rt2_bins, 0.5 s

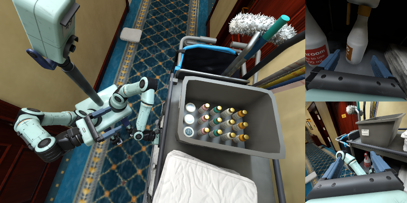R 230 43 1418, 5 98 -18, 100 -4 3, 84. L 422 271 1049, 63 73 -28, 76 -65 0, 94. Camera 428 67 1956, -30 26 -92, 57 82 5

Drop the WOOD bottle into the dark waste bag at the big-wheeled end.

0 128 128 128 128 128 128 28 160 166 123 127 129 128 0
